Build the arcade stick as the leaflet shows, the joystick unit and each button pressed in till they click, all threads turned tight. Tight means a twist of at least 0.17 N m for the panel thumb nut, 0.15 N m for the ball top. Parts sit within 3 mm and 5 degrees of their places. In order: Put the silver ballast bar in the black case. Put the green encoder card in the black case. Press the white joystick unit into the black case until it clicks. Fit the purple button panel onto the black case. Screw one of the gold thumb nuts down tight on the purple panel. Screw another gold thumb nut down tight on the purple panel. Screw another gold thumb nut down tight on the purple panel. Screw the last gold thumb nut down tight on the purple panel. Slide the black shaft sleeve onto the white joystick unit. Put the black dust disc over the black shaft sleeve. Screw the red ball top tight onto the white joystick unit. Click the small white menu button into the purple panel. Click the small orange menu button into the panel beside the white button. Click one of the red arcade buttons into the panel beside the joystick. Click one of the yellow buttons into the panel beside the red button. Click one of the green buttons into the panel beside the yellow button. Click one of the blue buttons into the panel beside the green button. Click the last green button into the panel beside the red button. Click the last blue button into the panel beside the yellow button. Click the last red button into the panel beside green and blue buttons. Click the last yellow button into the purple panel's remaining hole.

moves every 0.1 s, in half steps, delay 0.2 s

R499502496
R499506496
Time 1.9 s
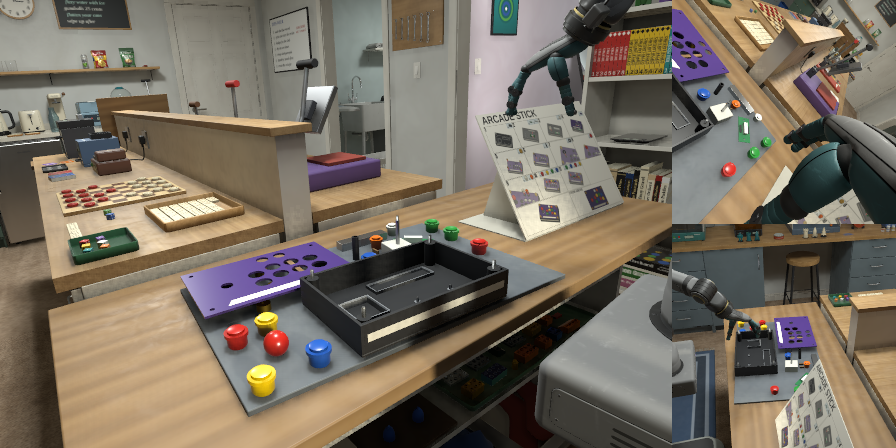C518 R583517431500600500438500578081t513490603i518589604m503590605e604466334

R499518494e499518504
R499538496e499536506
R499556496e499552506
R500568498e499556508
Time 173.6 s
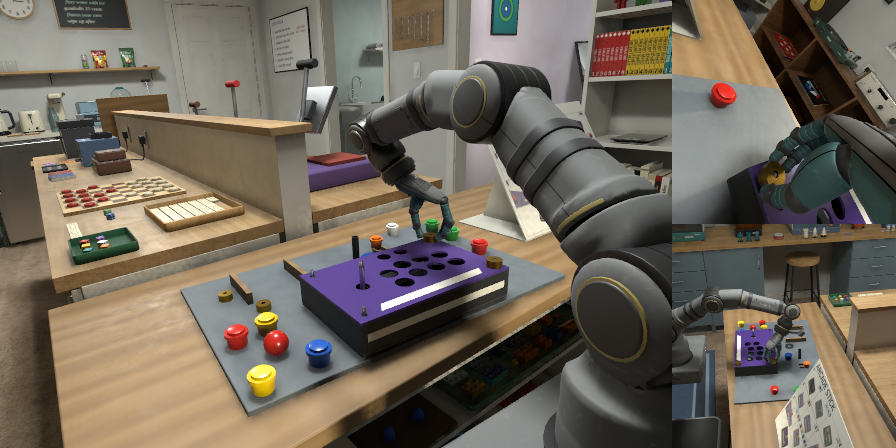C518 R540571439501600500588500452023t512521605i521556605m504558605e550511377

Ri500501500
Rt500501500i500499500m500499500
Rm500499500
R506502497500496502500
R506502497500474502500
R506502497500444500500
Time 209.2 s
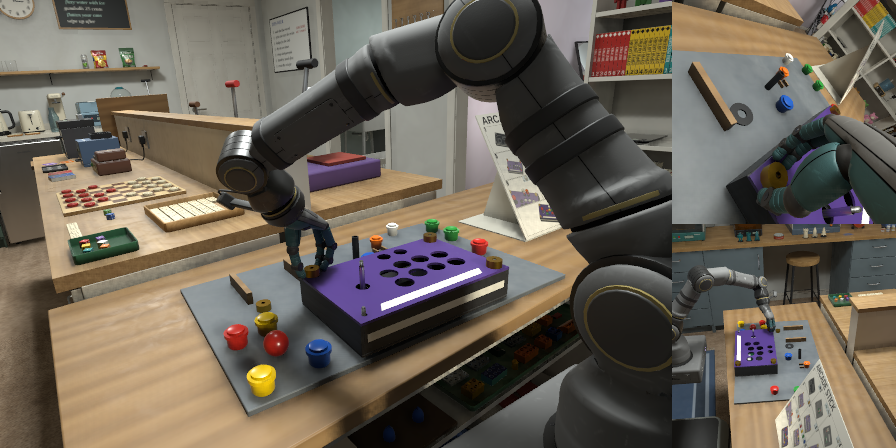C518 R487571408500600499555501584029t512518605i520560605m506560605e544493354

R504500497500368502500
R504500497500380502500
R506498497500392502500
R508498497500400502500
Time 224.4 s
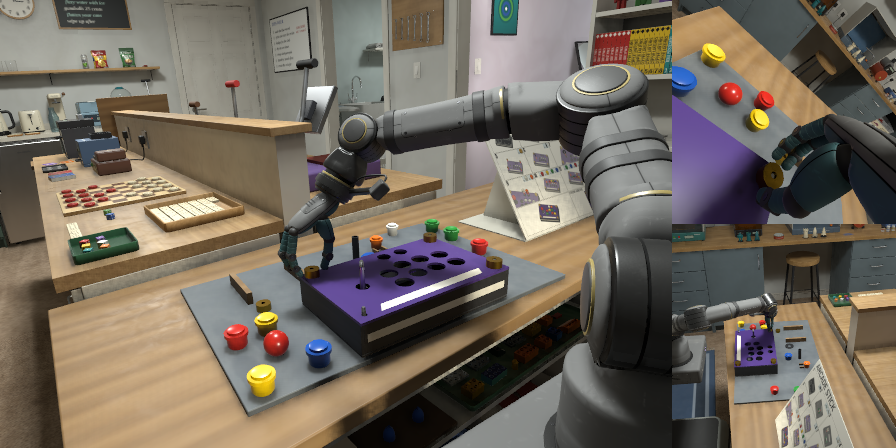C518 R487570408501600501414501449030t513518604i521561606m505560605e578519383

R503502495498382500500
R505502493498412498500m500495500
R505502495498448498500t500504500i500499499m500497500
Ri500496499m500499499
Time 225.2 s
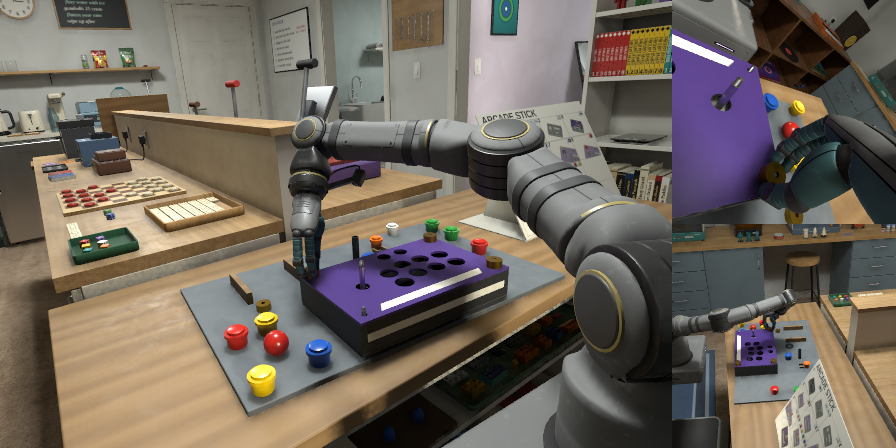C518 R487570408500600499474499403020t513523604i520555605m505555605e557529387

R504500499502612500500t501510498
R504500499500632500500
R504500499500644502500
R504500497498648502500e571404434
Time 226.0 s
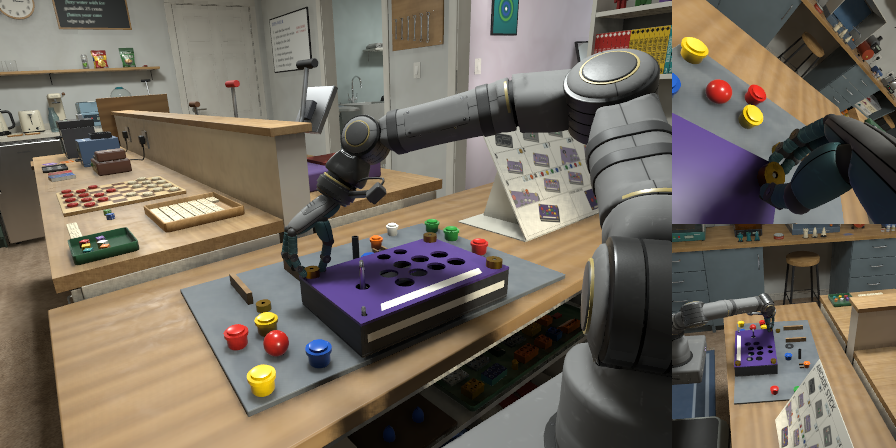C518 R487570408502600500400502500018t512522604i521553606m506554605e582506373

R510500496500604502500t503510498i499496499m500497499
R510498496500600500500t503511497
R508496499500596502500m499496499
R506496499502596502500m499495498
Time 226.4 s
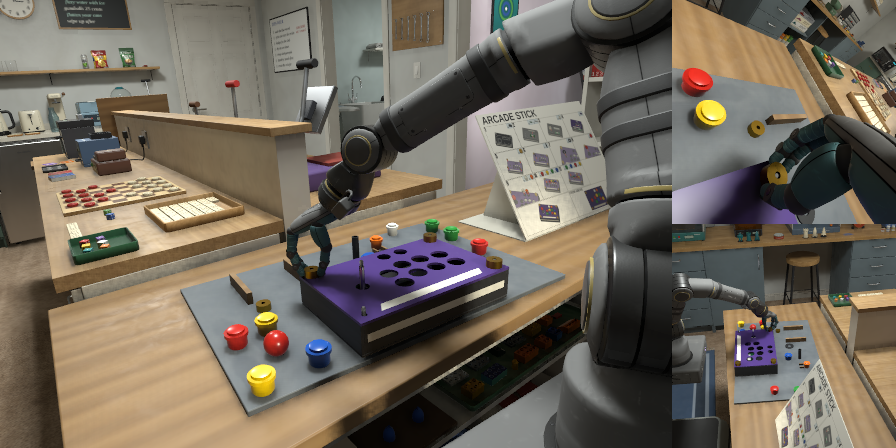C518 R487571407501600499417502556018t512523604i521553605m506555605e569489353

R504496499502594502500
R504496499502598502500
R504496499502602500500
R504496499504612499500t503509498i498494498
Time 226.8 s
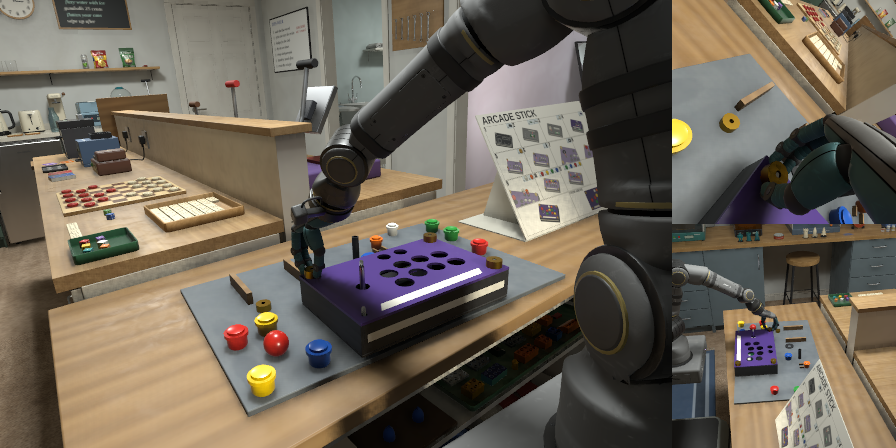C518 R487571407500600498456502590018t513524604i521554605m505555605e557485342

R504496499504624497500e433536561
R504498499504636497500
R504498499502644498500
R504498499501648496500
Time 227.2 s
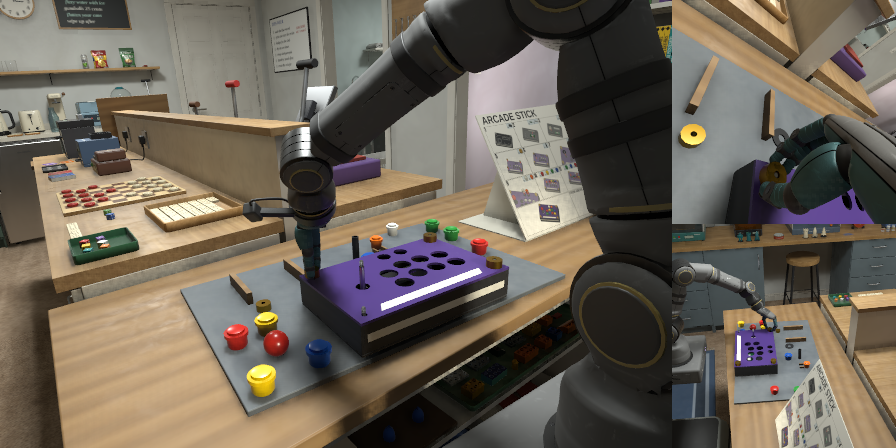C518 R487571408499600499518502598018t514523604i520554605m505554605e550488347

R504498497499650496500
R503500495499640496500
R505500495499620496500
R505500495499590496500t501506499i500498500m500498500
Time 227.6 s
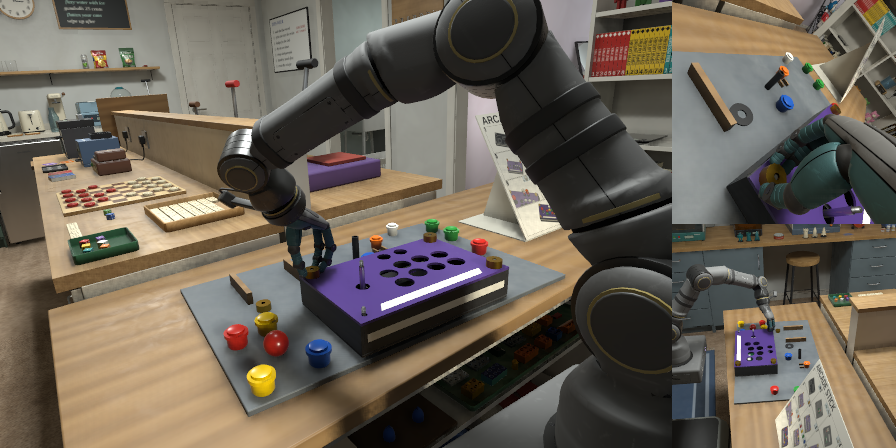C518 R487571408498600499583502555018t513523604i519553605m505554605e537498357

R505500495499554496500t500499500i500499500m500499500
Ri500501500m500501500
R505500495500510498500t500498500i500501499m500501499
Rt501498500i500502500m500502500
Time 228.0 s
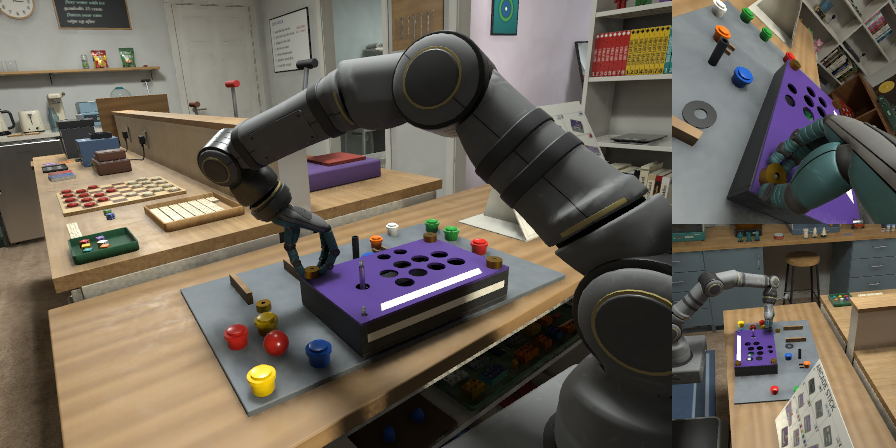C518 R487570408500600500598500520020t512521605i520554606m505555605e531505361

Rt500497500i500503500m500503500
Rt500497500i499504500m500504500
hold
R504502497500498500500i500503500
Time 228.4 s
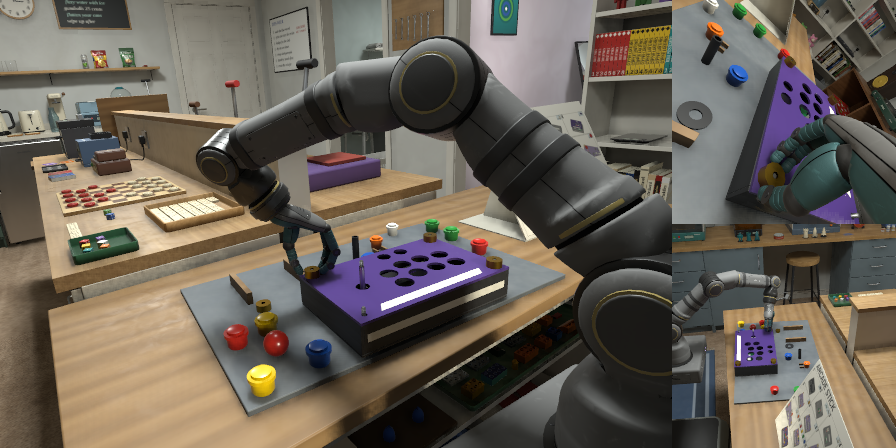C518 R487570408500600500598500518026t513519604i520557605m505558605e531506361

R504502499500488500500
R504500499500474500500m501501500
R504500497500450502500e509488495
R506500497500428502500
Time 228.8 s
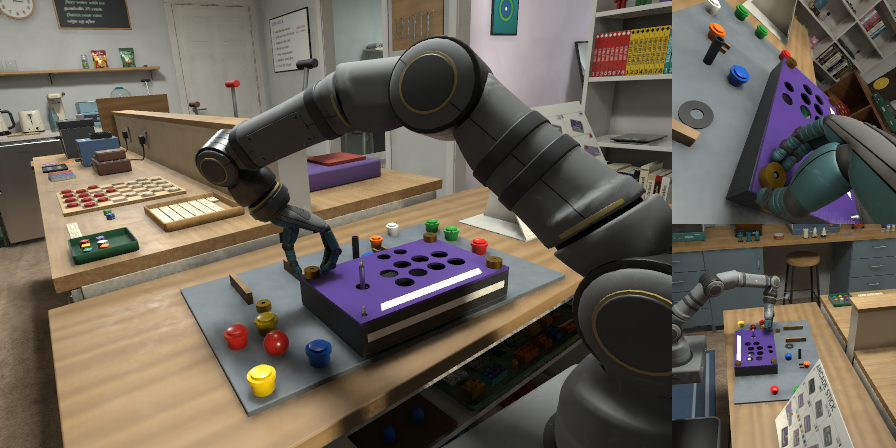C518 R487570408501600500597499523029t513518604i520560605m505560605e531505361

R504500497500400502500
R504500499500378502500
R504500497500362500500
R506500497500358500500
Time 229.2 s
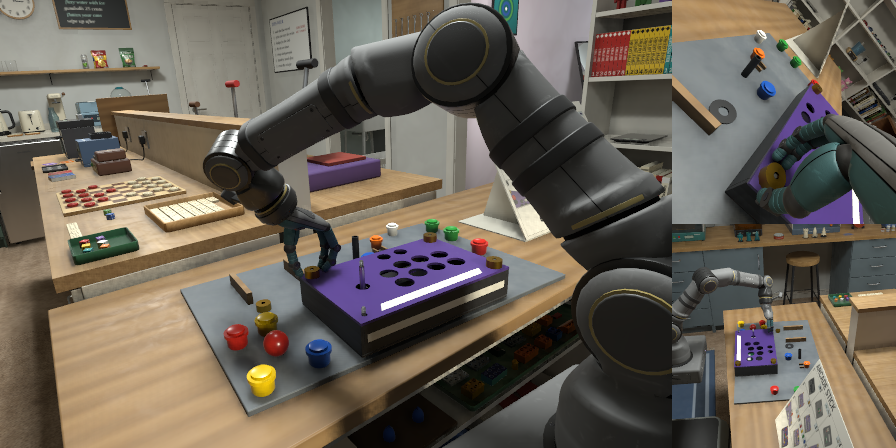C518 R487570408500600500577500564030t513518604i520560605m506561605e538497356

R505500495500358500500
R504500497500362500500
R504500497500374502500
R504498497500386502500
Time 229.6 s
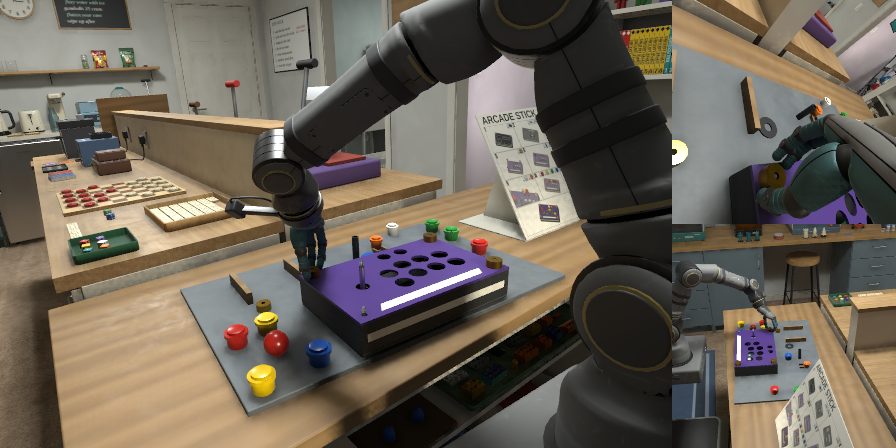C518 R487571408501600499510501599030t513518604i520560605m506561605e551488346

R506498497500398502500
R508498499500404502500e535500519
R510496500500406502500e545508544
R508496501500408502500e562520573
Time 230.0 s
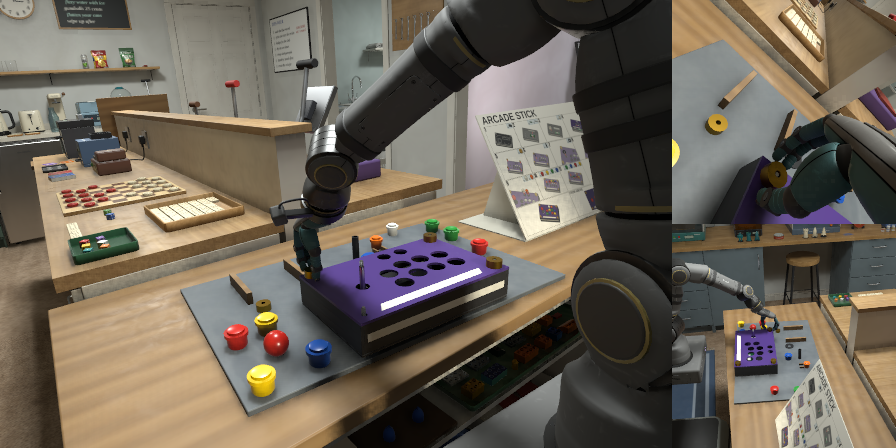C518 R487571407501600499452501588030t513518604i520560605m506561605e557485341

R504496501499408504500e579538603
R502494502499406504500
R503494504499400504500
R505494503499394504500
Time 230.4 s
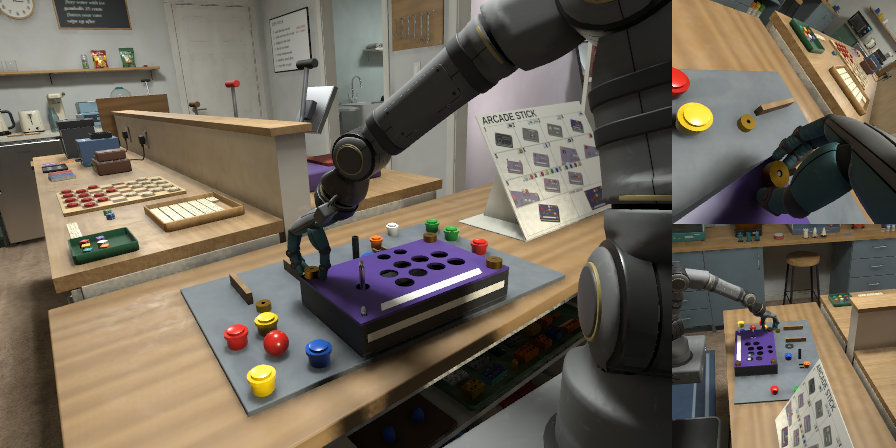C518 R487571407502600500416502554030t513518604i520561605m506561605e569489353

R504494501499382504500
R506496501499370504500
R506500501498360502500
R506502499498356502500
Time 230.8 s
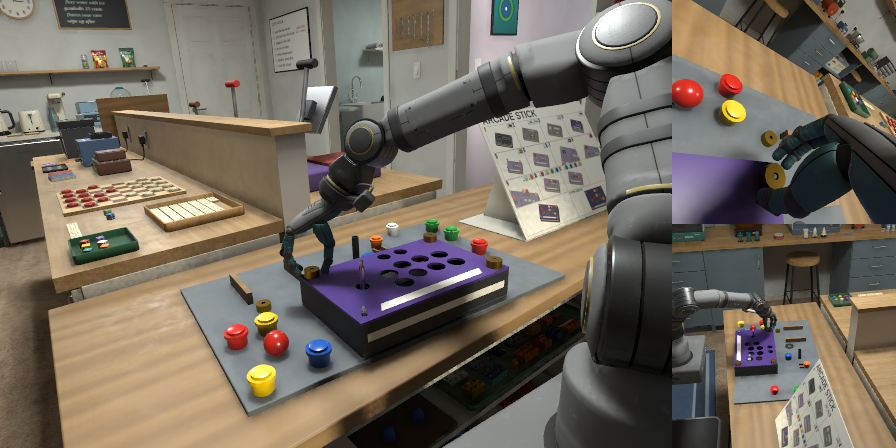C518 R487570408501600501400501496030t513518604i520560605m506561605e582506373

R504504499498354500500
R504504497498358500500t500503500i500497500m500498500
R505504495498374498500t500505500i500495500m500496500
R505502495498396498500t500505500m500496500
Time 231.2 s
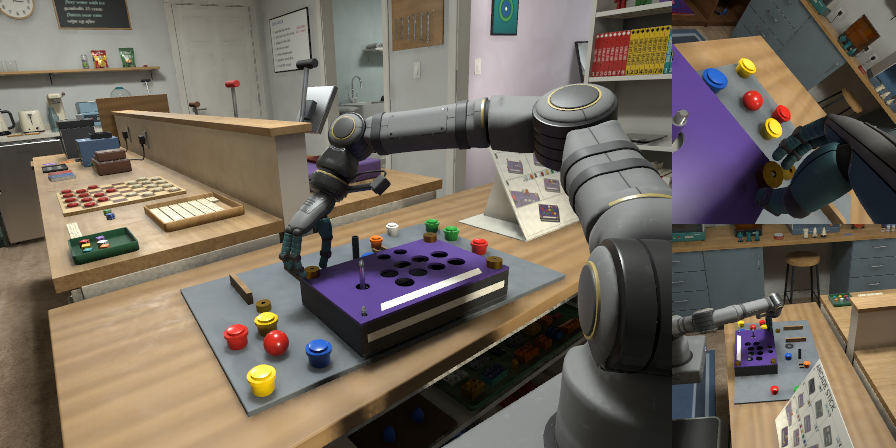C518 R487570408500600501432500426029t513518604i520560605m506560605e571523386

R505502495498430498500t500505500i500495500m500496500
R505500495t500501500i500499500m499500500
Rt500504499i500498499m500499500
R505500495500500500500t500506498i500497499m500498499
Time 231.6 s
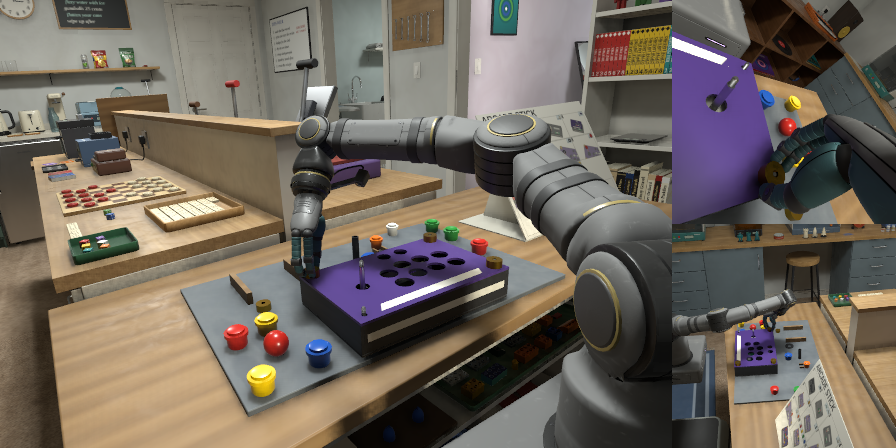C518 R487570408500600499471499404021t513523605i520556606m506556605e559528387

R504500497502526500500
R504500497502554500500i500497499e535496503
R504500497502588500500t500507498i499496499m500497499
R504500497500614502500t501507499
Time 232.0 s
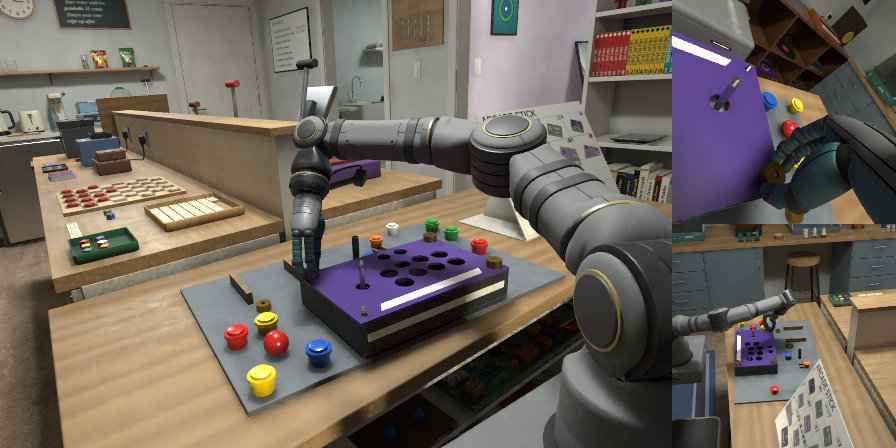C518 R487570408501600500464500407019t512524604i520555605m505556605e560527387

R504498497500630502500
R504498497498638502500t502508498
R504500497498640502500t502509498i499495499
R504500497498638502500t501510497m500497499
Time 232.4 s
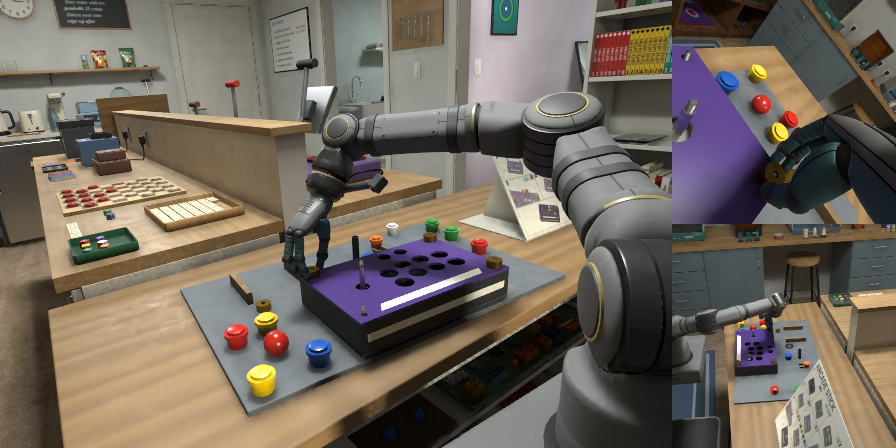C518 R487570408501600501415502447019t513524604i520555605m506555604e577519383

R504500497500630502500
R504502497500620502500
R506500499500608502500t502511497
R508500499500600502500
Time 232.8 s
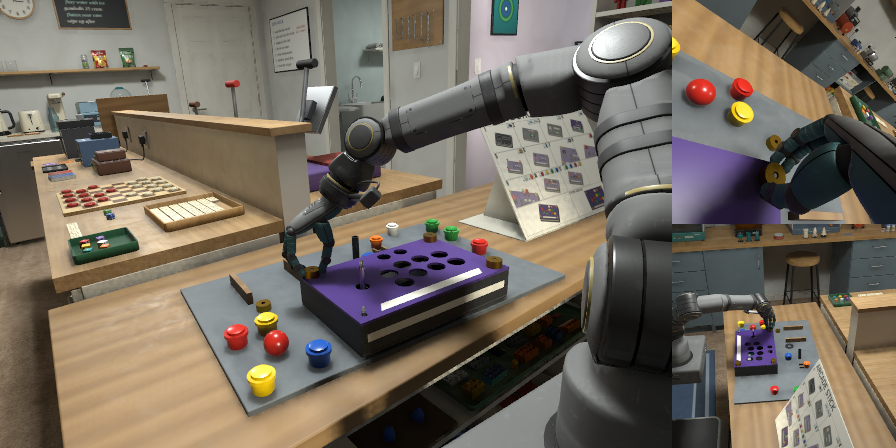C518 R487571407502600499401502517018t512524604i520554605m506555604e580500367

R508498499502594502500
R508498499502590502500t504510497
R504496499502588502500
R504496499502588502500
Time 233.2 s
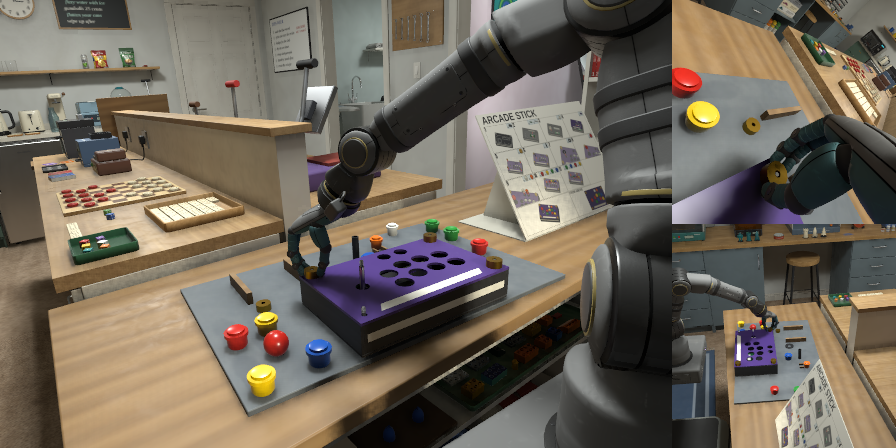C518 R487571407501600499423502564018t512524604i520555605m506555604e565487349

R502496500502590502500
R502496500504590499500
R502496502504588499500
R502496502504580499500t502507499i499496499
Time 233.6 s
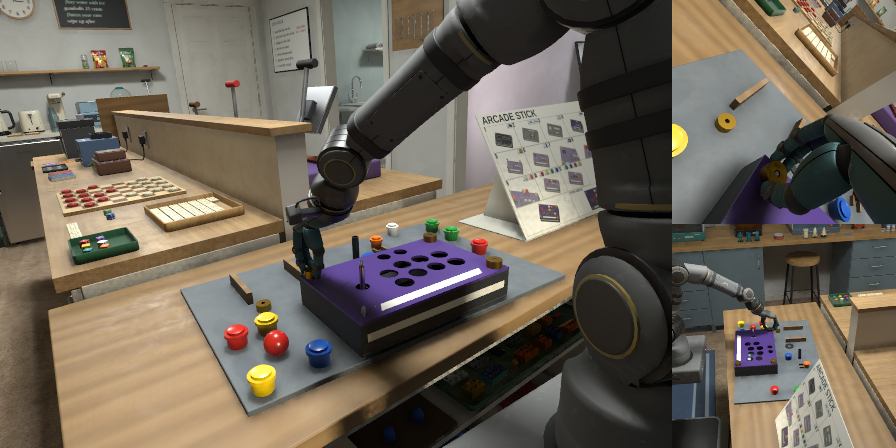C518 R487571407500600498462502592018t513525604i520555605m506556604e556485341

R502498502504558499500t501502500i500499500m500499500
R502498500502536500500t500500499i500501500m500501500
Rt501500499i500502500m500502500
Rt501499500i500502500m500503500
